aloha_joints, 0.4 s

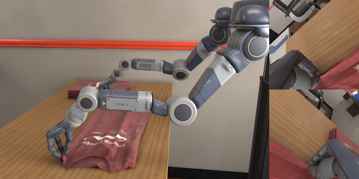R joints 32 51 -44 53 30 -56 4, 677 -312 832, 0 0 -100, 100 -4 0, 0, tips 16 38 125, 21 51 126, 3 48 125, -13 47 122, -27 48 109. L joints 16 50 -12 44 16 -58 -12, 699 292 831, -1 0 -100, -100 4 1, 0, tips 15 -36 125, 22 -50 126, 4 -51 126, -13 -48 122, -28 -49 109. Torso joints 587. Base. Camera 339 1116 1309, 12 -95 -28, -99 -12 0
[0.280, 0.877, -0.207, 0.776, 0.283, -1.011, -0.212, 0.00, 0.015, -0.036, 0.125, 0.022, -0.050, 0.126, 0.004, -0.051, 0.126, -0.013, -0.048, 0.122, -0.028, -0.049, 0.109, 0.566, 0.884, -0.774, 0.926, 0.521, -0.981, 0.076, 0.00, 0.016, 0.038, 0.125, 0.021, 0.051, 0.126, 0.003, 0.048, 0.125, -0.013, 0.047, 0.122, -0.027, 0.048, 0.109, 0.587, 0.000, 0.000, 0.000]

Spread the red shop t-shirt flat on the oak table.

[0.272, 0.893, -0.205, 0.725, 0.286, -0.975, -0.218, 0.00, 0.020, -0.075, 0.105, 0.018, -0.028, 0.114, 0.005, -0.040, 0.119, -0.013, -0.048, 0.122, -0.028, -0.049, 0.109, 0.548, 0.892, -0.770, 0.884, 0.526, -0.952, 0.069, 0.00, 0.018, 0.061, 0.116, 0.019, 0.036, 0.120, 0.004, 0.043, 0.123, -0.013, 0.047, 0.122, -0.027, 0.048, 0.109, 0.587, 0.000, 0.000, 0.000]
